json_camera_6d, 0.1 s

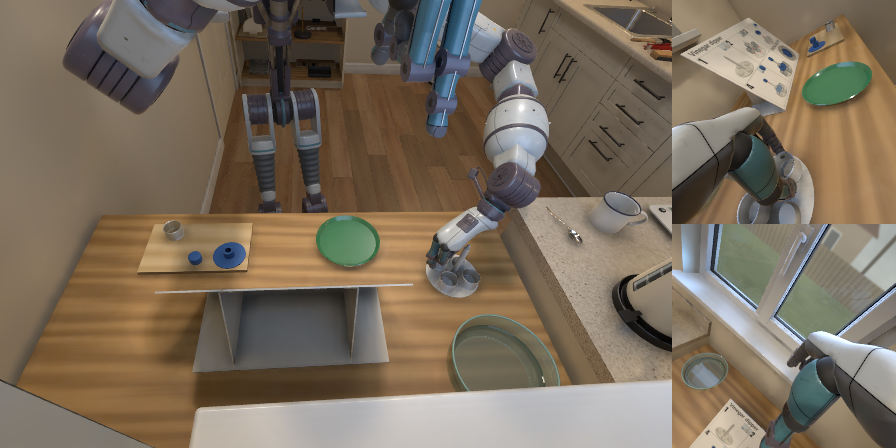R 71 -143 339, -6 65 76, 28 74 -61, 83, tips 21 -14 152, 22 125 154, 9 55 93. L 278 90 895, -6 65 75, 82 -40 41, 23, tips 21 -28 153, 22 -87 155, 9 -56 79. Base. Camera 761, 6 -65 -76
{"right": {"position": [0.071, -0.143, 0.339], "rotation": [0.959, -0.174, 0.225, 0.278, 0.741, -0.611], "gripper": 0.083, "thumb": [0.021, -0.014, 0.152], "index": [0.022, 0.125, 0.154], "middle": [0.009, 0.055, 0.093]}, "left": {"position": [0.278, 0.090, 0.895], "rotation": [-0.566, -0.645, 0.514, 0.823, -0.396, 0.408], "gripper": 0.023, "thumb": [0.021, -0.028, 0.153], "index": [0.022, -0.087, 0.155], "middle": [0.009, -0.056, 0.079]}, "base": [0.000, 0.000, 0.000]}

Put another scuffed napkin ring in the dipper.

{"right": {"position": [0.071, -0.143, 0.339], "rotation": [0.959, -0.174, 0.225, 0.278, 0.741, -0.611], "gripper": 0.083, "thumb": [0.021, -0.014, 0.152], "index": [0.022, 0.130, 0.153], "middle": [0.008, 0.055, 0.093]}, "left": {"position": [0.277, 0.096, 0.903], "rotation": [-0.566, -0.642, 0.516, 0.822, -0.397, 0.408], "gripper": 0.008, "thumb": [0.022, -0.044, 0.150], "index": [0.024, -0.071, 0.151], "middle": [0.009, -0.056, 0.078]}, "base": [0.000, 0.000, 0.000]}
